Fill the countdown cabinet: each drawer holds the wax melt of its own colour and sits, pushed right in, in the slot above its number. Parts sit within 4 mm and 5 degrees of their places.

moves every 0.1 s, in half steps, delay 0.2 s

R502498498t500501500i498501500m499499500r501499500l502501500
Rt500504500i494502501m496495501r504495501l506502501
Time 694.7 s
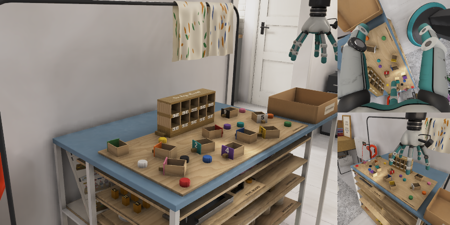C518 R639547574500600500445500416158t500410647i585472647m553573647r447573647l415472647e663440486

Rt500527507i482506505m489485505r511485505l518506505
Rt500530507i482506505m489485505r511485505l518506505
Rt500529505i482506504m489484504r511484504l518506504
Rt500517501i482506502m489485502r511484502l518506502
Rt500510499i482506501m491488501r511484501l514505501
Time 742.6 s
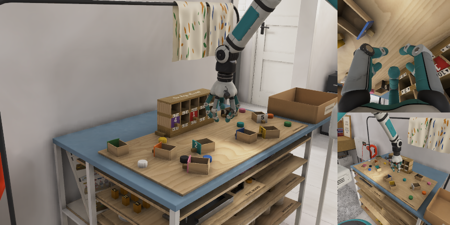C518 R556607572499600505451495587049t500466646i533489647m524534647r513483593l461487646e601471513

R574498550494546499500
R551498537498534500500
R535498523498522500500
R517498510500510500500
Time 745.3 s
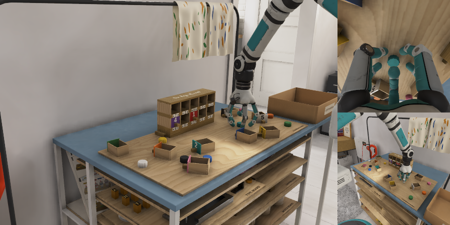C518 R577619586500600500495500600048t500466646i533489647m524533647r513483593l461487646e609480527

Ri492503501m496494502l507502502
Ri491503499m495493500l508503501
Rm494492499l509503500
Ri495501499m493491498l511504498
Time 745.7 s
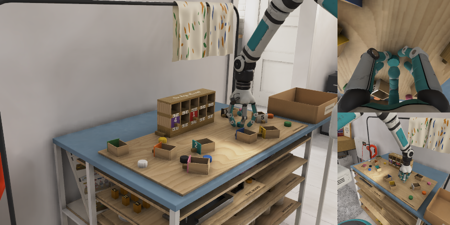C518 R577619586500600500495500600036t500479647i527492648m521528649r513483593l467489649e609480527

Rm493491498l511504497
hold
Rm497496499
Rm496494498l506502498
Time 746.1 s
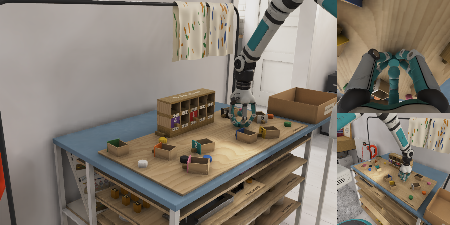C518 R577619586500600500495500600027t500479647i520493647m513518648r513483593l479493647e609480527

Rm494491496l509503497
Rm492489495l511504496
R500494498t500501499m491488493l513505494
R500476498t500503499i499501499m489488492l514506493
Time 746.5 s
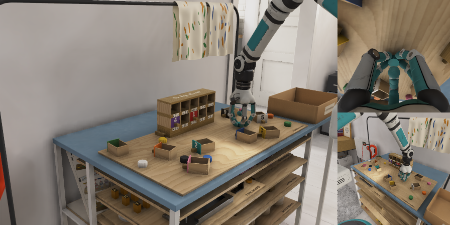C518 R577619586500600500495500600026t500479647i520493647m513516648r513483593l480493648e609480527

R499454496t500504499i498502499l514507492
R485440476500504500500
R466438451500510500500
R443456426498516502500
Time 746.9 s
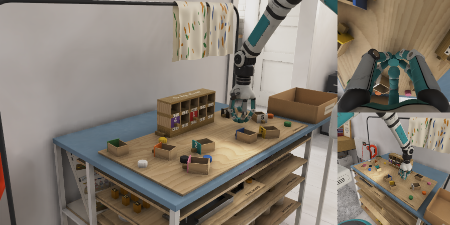C518 R577612586500600500495500600025t500480647i520493647m513516648r513483593l481493648e610477525

R430478406498520502500
R423488395498522502500
R424488393498522502500
R425488395498522502500
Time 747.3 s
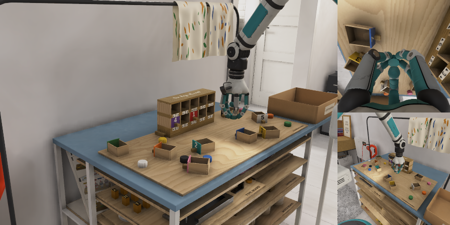C518 R561604565499600499510501599025t500480647i520494647m512516648r513483593l481493648e606467512

R423488395497522504500
R423490395497522504500
R425490397497522504500
R430490404496520501500
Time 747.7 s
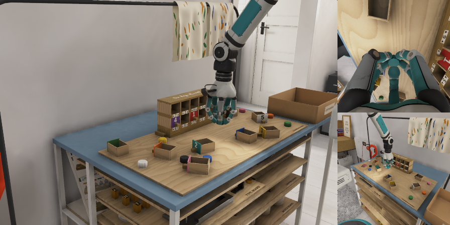C518 R547602545498600499525502597025t500480647i520494647m512516648r513483593l481493648e601464503

R439490415498516502500
R454492437497512504500
R471494460497510504500
R488496482
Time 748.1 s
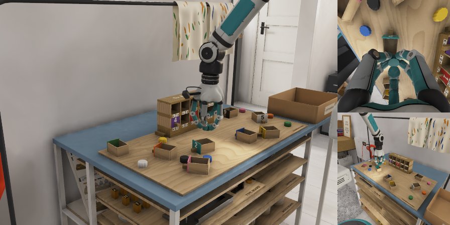C518 R532601525497600498538503592025t500480647i520494647m512516648r513483593l481493648e595463493

R499498494
hold
hold
hold
hold
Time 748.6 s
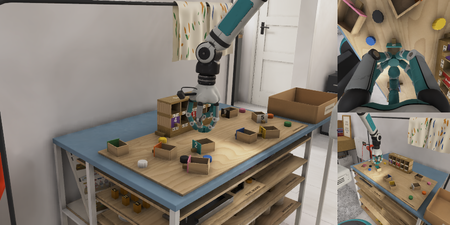C518 R529601521495600497541504591025t500480647i520494647m512516648r513483593l481493648e593463490

R504496503
R505496505
R504498503
hold
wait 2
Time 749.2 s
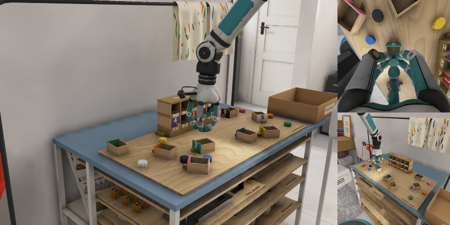C518 R529600521495600497541505591025t500480647i520494647m512516648r513483593l481493648e594463491

R504520501
R504540501
R504546501
R502538500
R502522500
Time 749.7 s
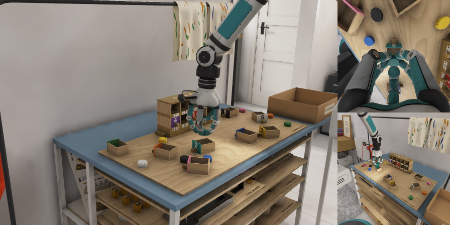C518 R530605521496600497541505591025t500480647i520494647m512516648r513483593l481493648e591465492

hold
hold
hold
Rt500488500i508498499m505507500l492497500
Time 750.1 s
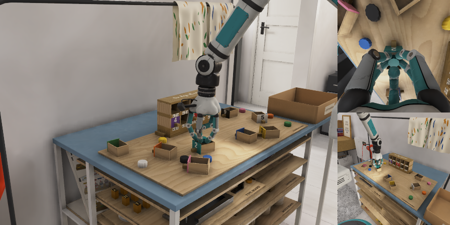C518 R530610521495600497541505591025t500480647i520494647m512516648r513483593l481493648e589468493

Rt500490497m505506499
Rt500489497i507497499m504506499l493498499
Rt500489499i509496501m504507499l492498499
Rt500494502i507497501m505508500l492498499
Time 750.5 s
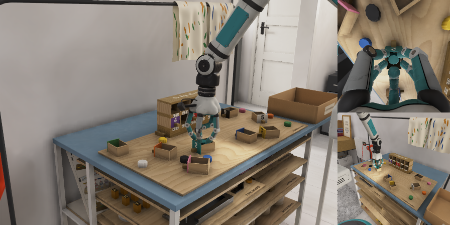C518 R530610521495600497541505591035t500471645i526492646m516520647r513483593l476491647e589468493

Rt500498502m506509500l490497500
Rt500502501i502500500m506508500l491497500
hold
Rm502503500
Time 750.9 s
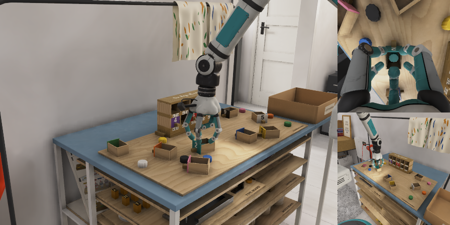C518 R530610521495600497541505591046t500464646i533489647m521529647r513483593l466488646e589468493

hold
Rl499500500
hold
R500498500500500498500
R489496492505500491500
R476496485510500483500
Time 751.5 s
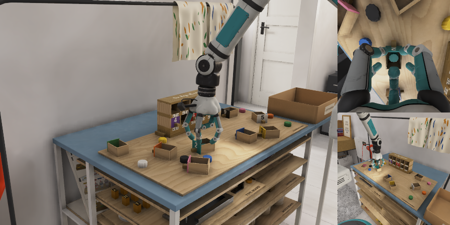C518 R529610521496600497541504591048t500465646i533490646m524533646r513483593l461487646e589468493

R468506482516500474500
R472518484518500470500
R483524490516500474500
R495524495511500481500
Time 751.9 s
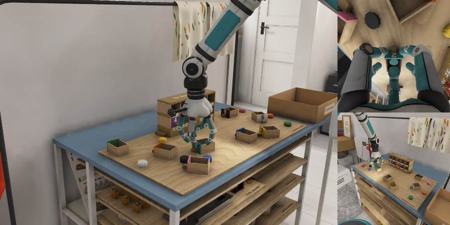C518 R524611518511599506540490591048t500465646i533490646m524533646r513483593l461487646e583472490

R500514500505500491500
hold
hold
hold
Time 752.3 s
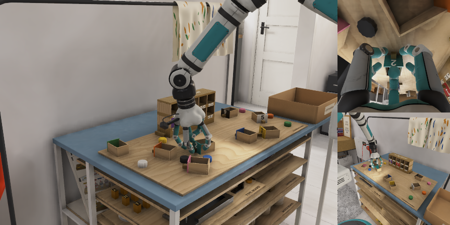C518 R523616518522597513539479590048t500465646i533490646m524533646r513483593l461487646e575480487

Rm494492500l509503500
hold
Rm494492500l509503500
Rl506502500
Rm496495499l507503499
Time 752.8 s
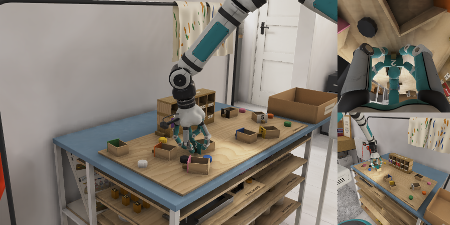C518 R523616518522597513539479590043t500465646i533490646m520527647r513483593l468489647e575480487

Rm494493498l510504498
Rm492491498l511505498
Rm491491497l512505497
Rm489489495l514507495
Rm488489493l515508493
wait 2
R502478500
R502456500500498500500
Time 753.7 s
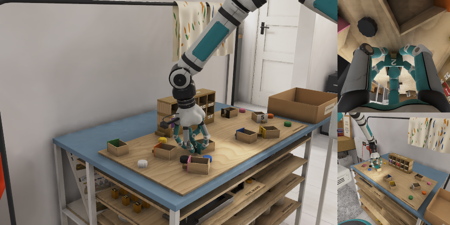C518 R523615518522597513539479590042t500465646i533490646m519525648r513483593l471490648e575480487

R505436507500486500500
R512430514500472498500
R517446524502452498500
R520472533502438498500
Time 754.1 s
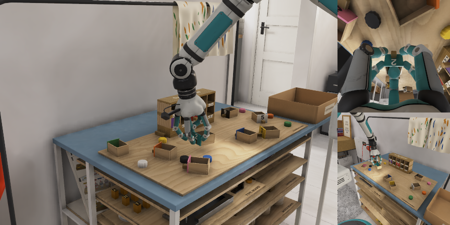C518 R524603519521597515529479594042t500465646i533490646m519524648r513483593l471489648e581473485

R521484535500432498500
R523484535500430498500
R523484535502430500500
R523484535502430500500
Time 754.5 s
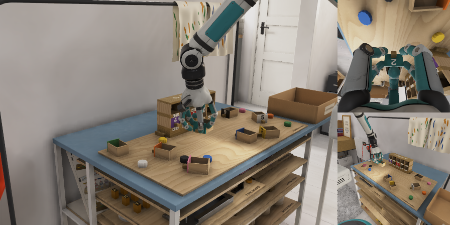C518 R527599526514596523487479597042t500465646i533490646m519524648r513483593l471489648e586468485

R523484535502430500500
R523484535502430500500
R523484537502430500500
R521484537502432500500
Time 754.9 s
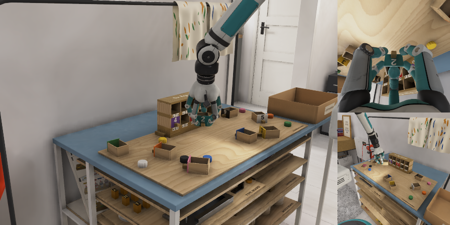C518 R531596534499596528439477576042t500465646i533490646m519524648r513483593l471489648e593462486

R520486533502438500500
R520488529502444500500
R514488530502448500500
R507488535500452500500
